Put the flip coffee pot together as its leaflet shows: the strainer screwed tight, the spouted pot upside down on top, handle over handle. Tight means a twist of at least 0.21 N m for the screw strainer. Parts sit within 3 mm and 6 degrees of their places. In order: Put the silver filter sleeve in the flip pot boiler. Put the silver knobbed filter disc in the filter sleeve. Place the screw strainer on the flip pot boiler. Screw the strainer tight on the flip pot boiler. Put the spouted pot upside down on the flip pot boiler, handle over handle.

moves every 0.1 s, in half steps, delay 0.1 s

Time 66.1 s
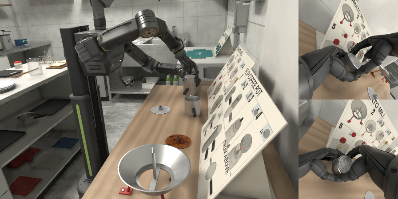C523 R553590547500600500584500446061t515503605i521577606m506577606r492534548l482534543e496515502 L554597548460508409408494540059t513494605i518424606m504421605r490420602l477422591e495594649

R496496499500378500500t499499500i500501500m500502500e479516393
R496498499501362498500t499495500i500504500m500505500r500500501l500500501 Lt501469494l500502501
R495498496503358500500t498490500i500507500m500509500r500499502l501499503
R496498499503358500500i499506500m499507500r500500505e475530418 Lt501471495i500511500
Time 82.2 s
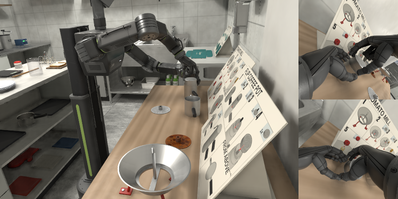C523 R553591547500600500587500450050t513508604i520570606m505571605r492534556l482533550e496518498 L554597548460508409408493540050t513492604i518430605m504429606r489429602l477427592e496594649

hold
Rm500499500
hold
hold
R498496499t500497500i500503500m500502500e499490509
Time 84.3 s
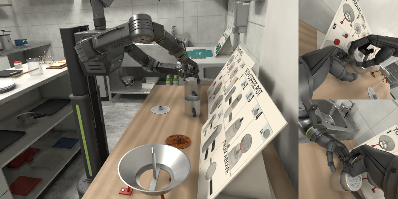C523 R553591547499600500599500511024t513527603i519563605m505563604r492534554l482533549e492518483 L554597548460508409408493540050t513492604i518430605m504429606r489429602l477427592e495594649

R497498500498590499500
R498498499498584499500m500504500
R497498500498572499500e518498560
R497498500498550499500
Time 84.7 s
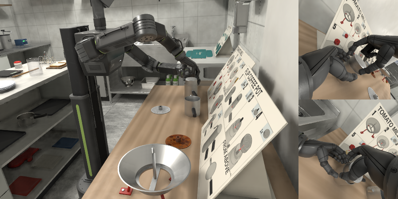C523 R553591547500600500594500466050t513509604i520571606m505571605r492534555l482533550e495519492 L554597548460508409408493540050t513492604i518430605m504429606r489429602l477427592e496594649

hold
R496498499
hold
hold
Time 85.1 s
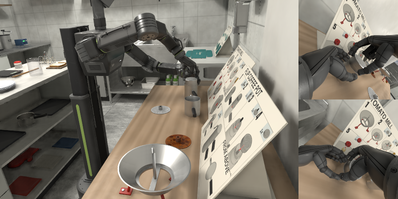C523 R553591547500600500591500459050t513508604i520571606m505571605r492534555l482533550e496519495 L554597548460508409408493540050t513492604i518430605m504429606r489429602l477427592e496594649

hold
R498500499500508500500
R498500499500516500500
R496500499500522500500e505498521
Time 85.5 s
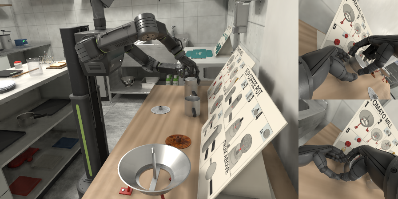C523 R553591547500600500589500454050t513508604i520571606m505571605r492534555l482533550e496519496 L554597548460508409408493539050t513492604i518430605m504429606r489429602l477427592e496594649

R496498499500522500500
R497498498500516500500e500488520
hold
hold
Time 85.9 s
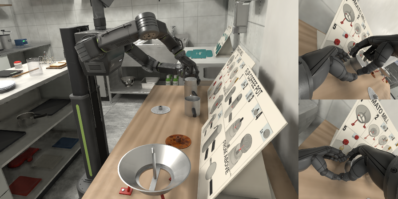C523 R553591547500600500585500447050t513508604i520571606m505571605r492534555l482533550e496517499 L554597548460508409408493540050t513492604i518430605m504429606r489429602l477427592e495594649

hold
hold
R498496499t500494501i500505500m500505501
R498494499500494500500t500489500i500511499m499513500e497492500
R498494499500460500500t500487500i500512500m499518500e490488473
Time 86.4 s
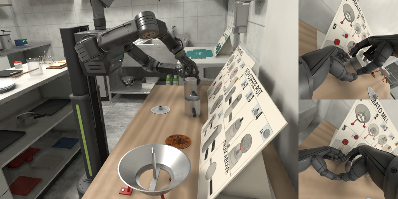C523 R553590547500600500585500447060t513503605i520575606m505576606r492534555l482533550e496517500 L554597548460508409408493540050t513492604i518430605m504429606r489429602l477427592e496594649

R497496498500420500500i500509500m500511500
R497498498501388498500m500504500
R495498496503374500500m501498500
R495498496503370500500
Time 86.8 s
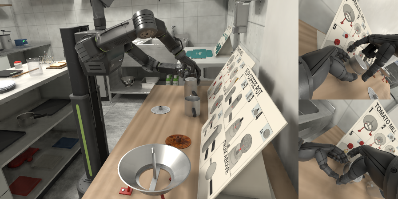C523 R553590547500600499599500488079t513494604i520585606m505587606r492534555l482533550e493516488 L554597548460508409408493540050t513492604i518430605m504429606r489429602l477427592e495594649

R497498498503376500500t500503500i500498500
R498498499502410497500t500509500i500493500m500494500
R500500500502450497500t500512500i500490500m500489500
Rt500510500i500490500m500489500
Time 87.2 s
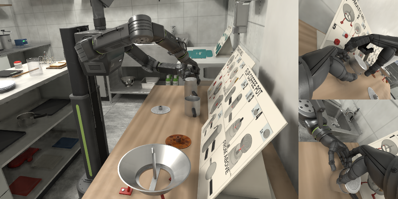C523 R553590547500600500586500551064t513502605i520578606m506580606r492534555l482533550e490521479 L554597548460509409408493539050t513492604i518430605m504429606r489429602l477427592e495594649

R498502499500500500500t500504500i500497500m500494500
R498500499500528500500t499503500i500497500m500495500e502486514
R498500499500558500500t499501500i500502500m500500499
R498498499500580500500t500510499i499497499m500496499r500500499l500500499
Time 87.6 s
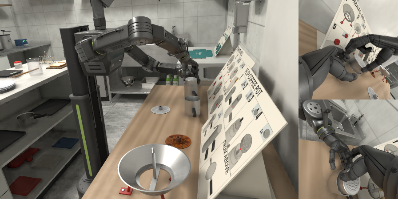C523 R553591547500600500591500541053t512507605i520573606m506572605r492534555l482533550e490519480 L554597548460509409408493540050t513492604i518430605m504429606r489429602l477427592e495594649

R497498500501588498500t501522497i499491499m499491498r500500498l501500498
R497498500500592497500t500499500i500501500m500498501r500500501l501500500e522508545
R497498500500592497500t500497500i500499500m500499500r500500501l500500501
R497498500498584499500t500488501i501503500m500504501e524508559
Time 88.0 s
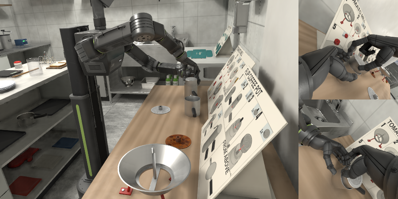C523 R553591547500600500600500498040t513517604i520570606m505568605r492534555l483533549e493519487 L554597548460508409408493540050t513492604i518430605m504429606r489429602l477427592e496594649

R497498500500572500500t500494500e518496560
R497498500500550500500
hold
hold
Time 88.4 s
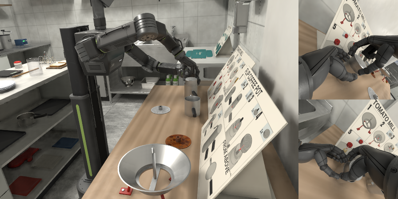C523 R553591547500600500592500461050t513508604i520571605m505571605r492534555l482533550e496518495 L554597548460508409408493540050t513492604i518430605m504429606r489429602l477427592e495594649

hold
hold
hold
R497498500500508500500
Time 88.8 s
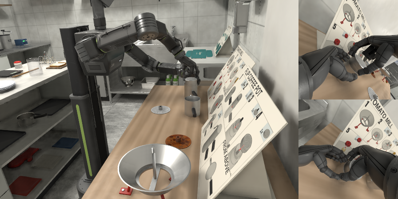C523 R553591547500600500591500459050t513508604i520571605m505571605r492534555l482533550e496518495 L554597548460508409408493540050t513492604i518430605m504429606r489429602l477427592e495594649

R498498499500516500500
R497498498500522500500e504496522
R497500498498522499500
R497498498498516499500
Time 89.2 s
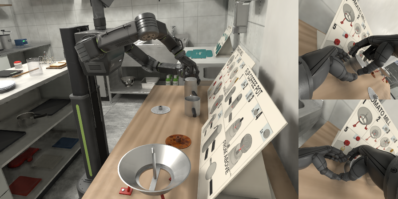C523 R553591547500600500586500449050t513508604i520571605m505571605r492534555l482533550e496518498 L554597548460508409408493540050t513492604i518430605m504429606r489429602l477427592e495594649

hold
hold
Rm500499500
hold
hold
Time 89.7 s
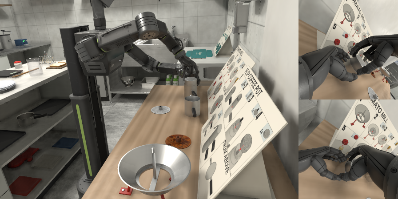C523 R553591547500600500585500447050t513508604i520571605m505571605r492534555l482533550e496518499 L554597548460508409408493540050t513492604i518430605m504429606r489429602l477427592e496594649

R497496500t500495500i500505500m500505500
R498494499500494500500t500489500i500510500m500513500
R498494499500460500500t500487500i500513500m500517499e491494469
R497496498502420501500i499509500m500511499
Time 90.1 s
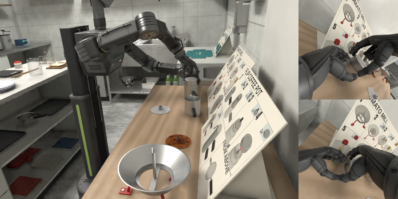C523 R553590547500600499590500456074t513497604i520583605m505584605r492534555l482533550e496517498 L554597548460508409408493540050t513492604i518430605m504429606r489429602l477427592e495594649

R497498498502388501500t500495500m500504500e478518405
R495498496502374501500m500499500
R497498498501370498500
R497498498502374497500t500503500i500497500m500497500
